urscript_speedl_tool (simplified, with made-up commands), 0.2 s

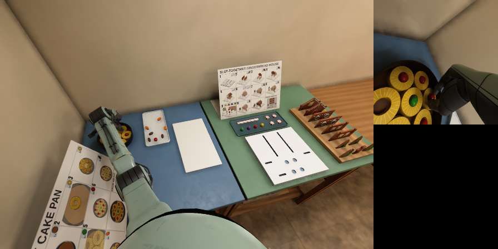R -385 729 637, 29 93 21, -58 0 82, 6, tips 20 38 149, 21 73 151, 8 54 76, -14 52 67. Base. Camera 766, 0 74 67, 100 0 0

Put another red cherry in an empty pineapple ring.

speedl(in_tool([0.000, 0.000, 0.000, 0.00, 0.00, 0.00]), a=5)
rq_move(231)
set_thumb([-0.001, -0.020, 0.000])
set_index([-0.002, 0.018, 0.000])
set_middle([0.000, 0.000, 0.000])
set_ring([0.000, -0.005, 0.010])
set_base([0.000, 0.000, 0.00])
